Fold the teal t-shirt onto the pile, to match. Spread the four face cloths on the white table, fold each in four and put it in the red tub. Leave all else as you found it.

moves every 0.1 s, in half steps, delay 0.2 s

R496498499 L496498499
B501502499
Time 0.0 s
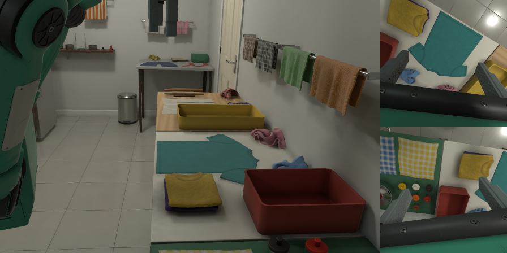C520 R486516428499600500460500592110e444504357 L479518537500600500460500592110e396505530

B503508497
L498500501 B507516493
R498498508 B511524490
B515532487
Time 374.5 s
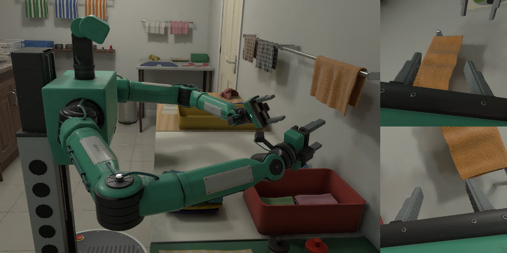C520 R596583459581477554487403479070e467597391 L579579507549455425554583485070e499599625

L541492543495466488500e506456483
Re507500504 L540494547497466489500e504464484
L534494546498468491500e501470488
L527496540500472494500e501478490
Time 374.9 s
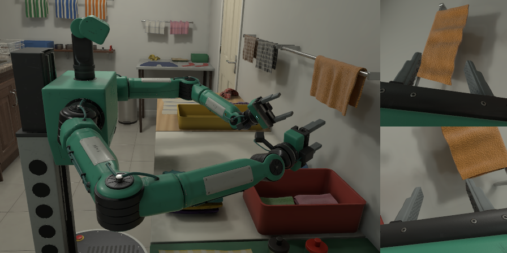C520 R596583459581477554487403479070e467597391 L588578516560447440564577497070e500589623

L519496532499478496500e501482490
L509496521499488498500
hold
L499498504500498500500
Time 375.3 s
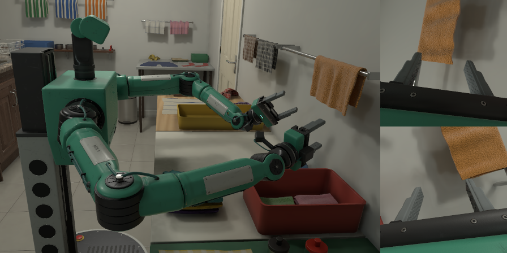C520 R596583459581477554487403479070e467597391 L593577523567444451567574507070e500585621

hold
L498498501
hold
R499496504499500498500
R500498506498498491500e513496507
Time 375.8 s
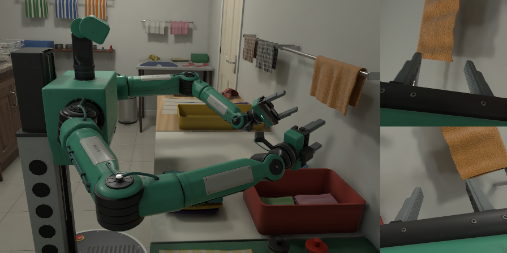C520 R596583459581477554487403479070e467597391 L593577523567444451567574507070e500585621

R506498510498496485500e520486511
R510496511495496478500e530484518
R510494509493496469500e534482521
R507492504490498465500e537474524 Le501504494
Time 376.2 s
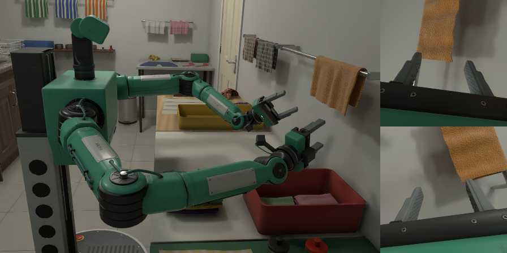C520 R598583460577470557478405480070e470595393 L593577523567445451567574507070e500585621

R505484497490500460500e539468524
R500476492490502458500e537464526 Le502500492
R493476488490502460500e531468524
R489474485490502465500e527468523
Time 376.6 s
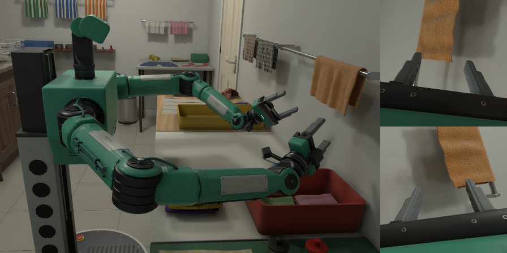C520 R599581460566454560452413487070e476588397 L593577523567444451567574507070e500584621

R491476487491502471500e520474519
R492482492494504482500e515488512
R494490499498502491500e510494509
hold
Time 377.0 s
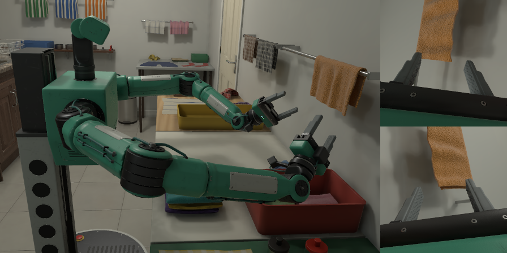C520 R598576457556445562434425493070e479583400 L593577523567444451567574507070e500584621

hold
hold
R504492507 L504494499
R513490516 L512492493
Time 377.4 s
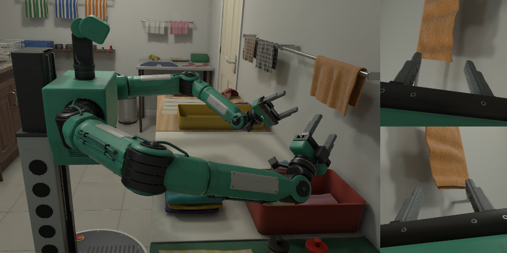C520 R598577456555444562433426493070e480582400 L593577523567445451567574507070e500584621

R521484524 L521488489
R526480527 L528484487
R530474526 L531478485
R530472526 L531474485
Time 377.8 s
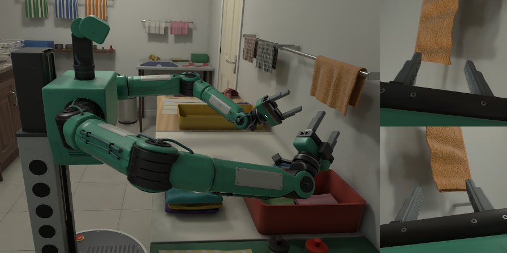C520 R602574460555444562433426493070e484582404 L598575520567444451567574507070e501584616

R529468524 L532470489
R524466520 L527468490
R516470517 L520470495
R512476511 L513476497
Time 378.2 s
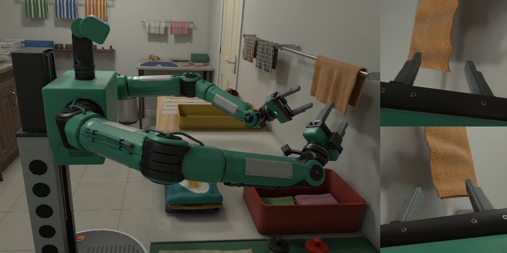C520 R609568465555444562433426493070e489580410 L605570517567444451567574507070e502583608

L504486499
R501494502 L500494500
hold
hold
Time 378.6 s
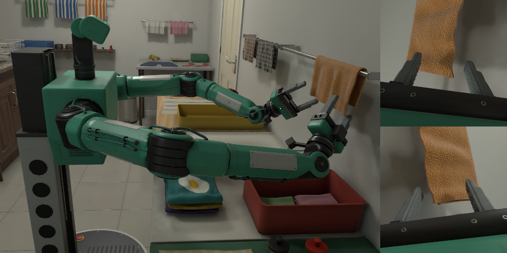C520 R611565466555444562433426493070e491579412 L607567517567444451567574507070e502582606

R495498503
hold
hold
L495498505
hold
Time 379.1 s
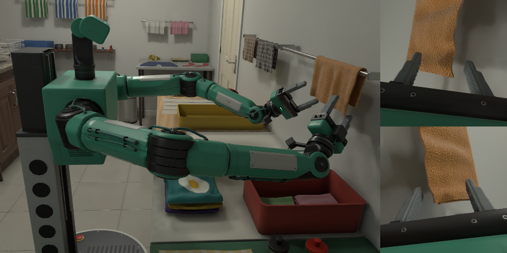C520 R611565466555444562433426493070e491579412 L607567517567444451567574507070e502582606

L497496503
hold
hold
R498498501500500500493 L495498503500502500493
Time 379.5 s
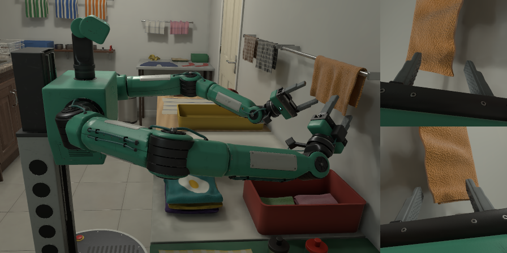C520 R611565466555444562433426493070e491579412 L607567517567444451567574507070e502582606

hold
L497498503500500500493
R497496503500500500493 L498498501500500500493
L496498501500500500493
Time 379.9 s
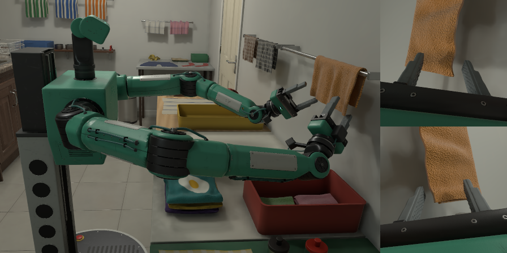C520 R611565466555444562434426493063e491579412 L607567517567445451567574507059e502582606

R495496503500500500493 L496496501500500500493
L497496503498500500493
R498496501500500500493 L497496503498500500493
L496498501500500500493
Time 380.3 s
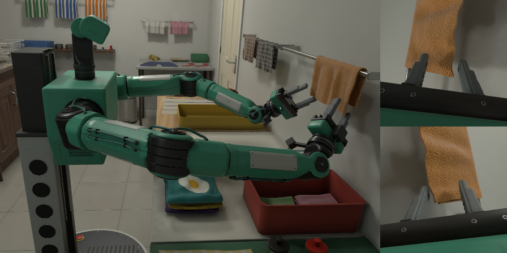C520 R611565466556444562434426493049e491579412 L607567517567445451566574507045e502582606

R498498501498500500493 L496498501500500500493
L497498503500500500493
R496496501500500500493 L497498503500500500493
L495496503500500500493
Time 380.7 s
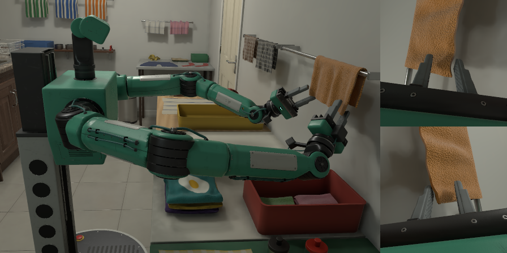C520 R611565466555445562434426493035e491579412 L607567517567444451566574507031e502582606

R497496503500500500493 L495496503500500500493
L497496503500500500493
R497498503500500498493 L498498501500500500493
L496498501500500500493
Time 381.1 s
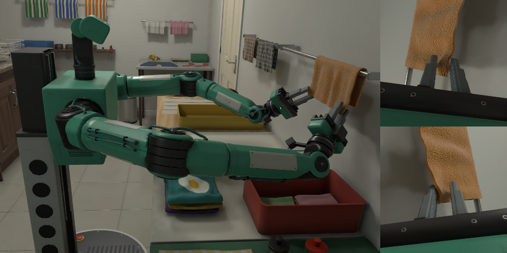C520 R611565466556445562434425493021e491579412 L607567517567445451566575507017e502582606

R498498501500500500495 L496498501500500500494
L497498503500500500496
R495496503500500500497 L497496503500500500497
hold
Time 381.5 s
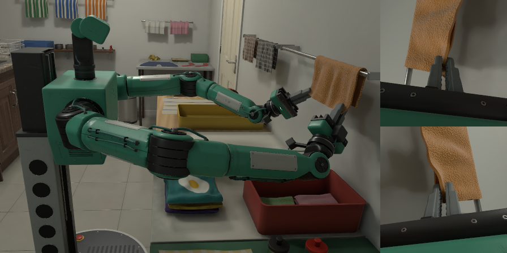C520 R611565466555444562433426493008e491579412 L607567517567445451566575507004e502582606

R498498501500500500497
R498498501 L496498501
L496498501498500500497
R497496503500500500504
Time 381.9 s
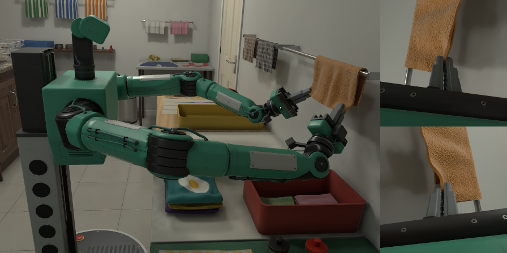C520 R611565466555444562434426493003e491579412 L607567517567445451566575507003e502582606

hold
L497498503500500498504
hold
L495498503500500500500
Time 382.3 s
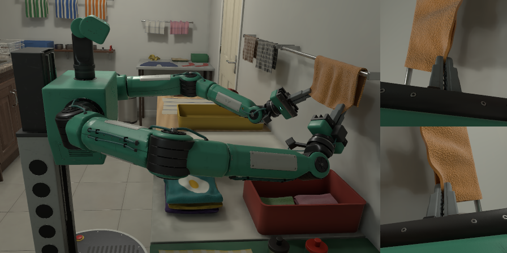C520 R611565466555444562434426492003e491579412 L607567517567445451566575506003e502582606

hold
hold
L498496501
hold
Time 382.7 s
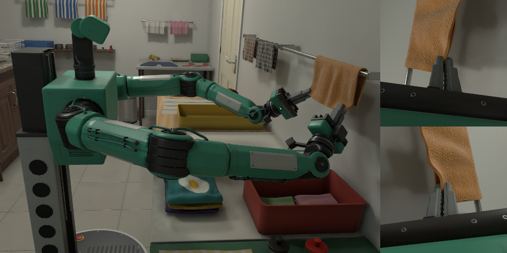C520 R611565466555444562434426492003e491579412 L607567517567445451566574507003e502582606

hold
hold
R496496501499500504500 L493496502503502505500
R491496502499502510500 L491494502504506509500
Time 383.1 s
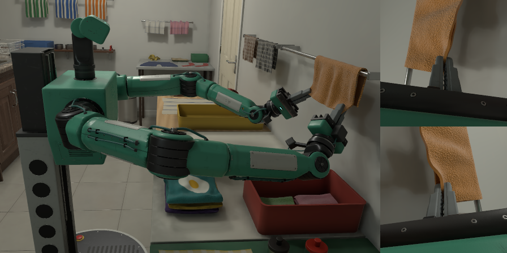C520 R611565466555444562434426492003e491579412 L607567517567445451566574507003e502582606

R487492501497502518500 L485490502507512514500
R485490500498502522500 L482490499510514519500
R485490500498504524500e472474479 L481488501511516521500
R483492502499504527500e471474478 L481490501511518523500
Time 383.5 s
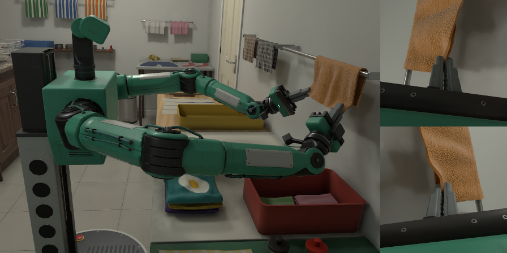C520 R610565466562452561443418494003e486576407 L605566517569454444559580506003e501577612

R481492501497504526500e474474481 L479490501508516527500
R481492503498502524500 L479492501505514530500e488464524
R478490505498504522500 L477492502503514530500e488466522
R476490504498504522500 L476490506501512529500e491472520
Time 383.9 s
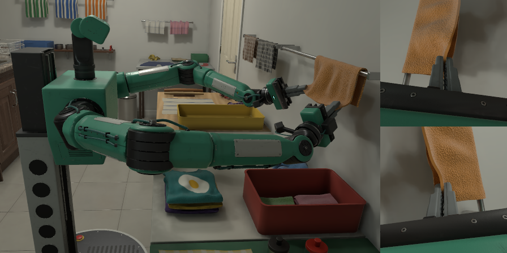C520 R606564466572465560459409496003e479571402 L602564516569470434543590504003e498568619

R478492507498504522500 L476492504501512529500
R478492507498504522500 L476490504502512532500
R478492507499504520500 L478492505500508531500
R478490505499506520500 L476492504498504531500
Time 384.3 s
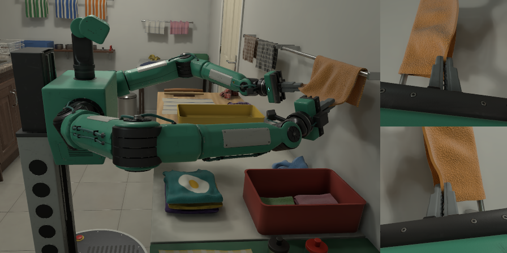C520 R602562466579477558474404498003e473568398 L598563517567486427522597502003e495563624

R481492503499506518500 L477494502498504532500
R482494506497506518500 L479494503498502532500
R483494508497506518500e494512492 L481494503496502532500
R482492508499506518500e497534489 L481492503496502532500
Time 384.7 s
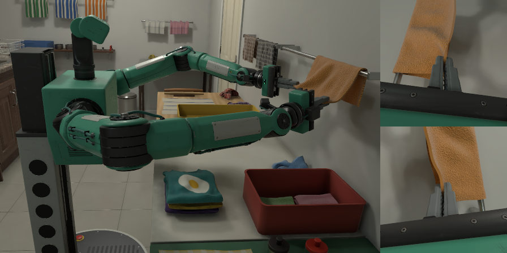C520 R599561467583489554487401499003e469566396 L594562518567500426499600500003e492554626

R479496511499506518500e506556491 L480494505498500532500
R478494507498506516500e510562494 L478494505498498531500
R477492502498508516500e503542495 L477492502498496531500
R477490502498508516500 L477492502500494533500
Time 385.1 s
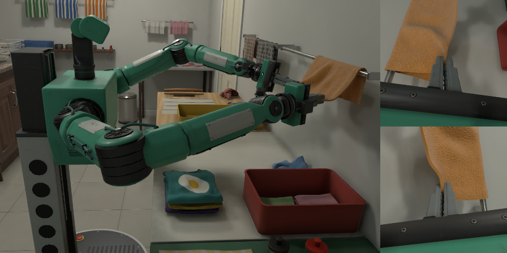C520 R595560468586501550501400501003e469577393 L590561518565514426476597497003e488545625

R476490504497508514500 L476492504502492533500
R476492506496510516500 L478494507502492532500
R476492506498510516500 L478494505503490530500
R476492506498510516500 L476494504503488530500
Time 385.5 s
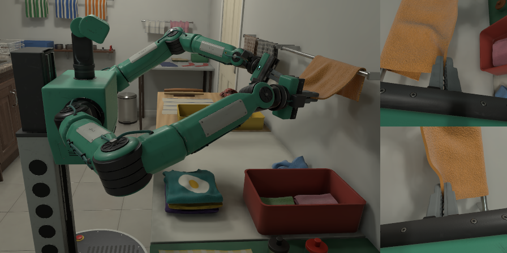C520 R590559468589512544512401502003e468577392 L586560519564529429454589495003e482534621

R474490504496512516500 L472492505505488528500
R472490505494512515500 L470492505508486527500
R467492508496508517500 L467492506509486523500
R463494509497504518500 L463494507510486517500
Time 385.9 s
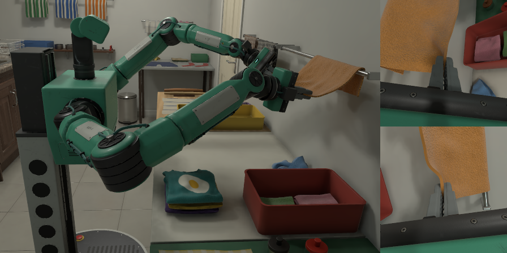C520 R585558468590523536523403503003e468574393 L581558519562545436437578493003e475523615

R454496511501494519500 L452496510511486505500
R445498515505484520500 L441496514511488490500
R432498518507478520500 L429496519510488484500
R424496522507478520500 L422496523510488486500
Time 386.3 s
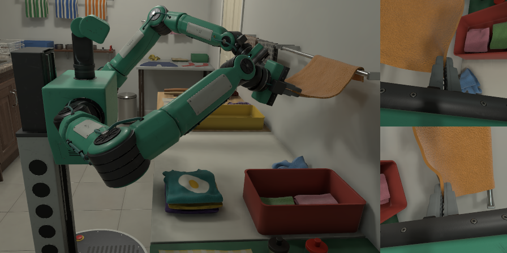C520 R576557470585535540537407503003e465573391 L572558521566551446435576492003e462510608

R422498523505480520500 L417498524510490486500
R423498526506482518500 L421498525509490488500
R442498518505488514500 L441498522508492492500
R462498513502492509500 L461498515505496495500
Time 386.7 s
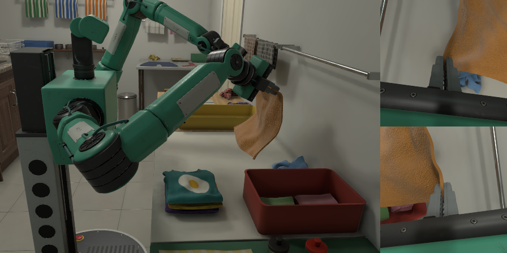C520 R560557475573543553548413505003e460574389 L555557525576547455444583493003e439497596

R474500512500494506500 L472500512503498497500
R481500510501496504500 L482500508501498496500
L487498503
hold
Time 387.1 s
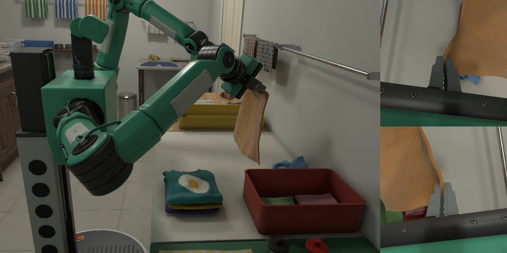C520 R554557477568546557553415506003e459574388 L549557528578546458447585494003e429494591

hold
hold
hold
hold
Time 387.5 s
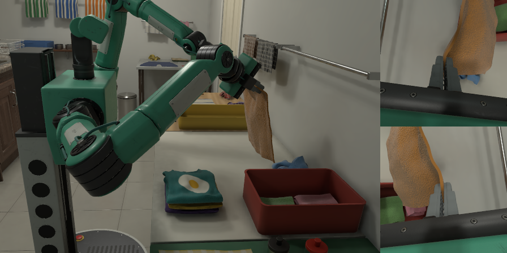C520 R554557477568546557553415506003e458574388 L548557527578546458447585494003e429494591

hold
hold
hold
R497498503
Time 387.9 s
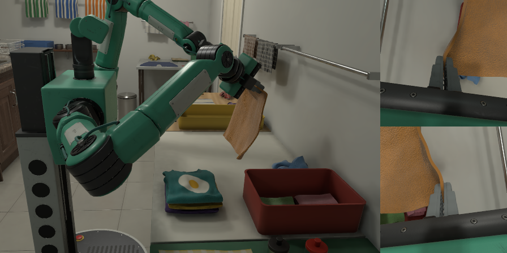C520 R554557477568546557553415506003e458575388 L548557527578546458447585494003e429494591

hold
hold
hold
hold
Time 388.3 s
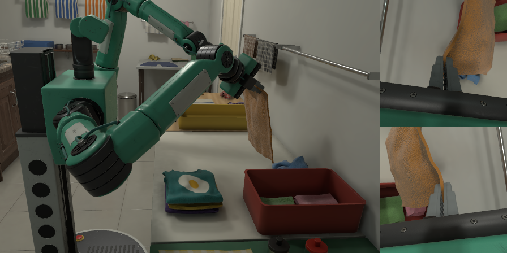C520 R554557477568546557553415506003e458574388 L548557527578546458447585494003e429494591

hold
hold
hold
hold
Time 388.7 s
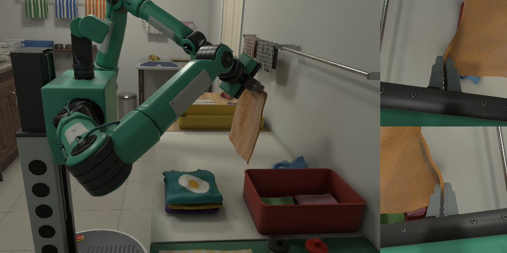C520 R554557477568546557553415506003e458574388 L548557527578546458447585494003e429494591

hold
hold
hold
hold
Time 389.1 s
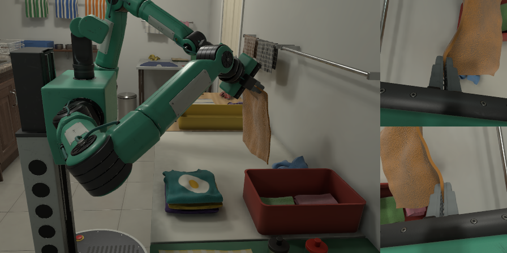C520 R554557477568546557553415506003e458574388 L548557527578546458447585494003e429494591

hold
hold
hold
hold
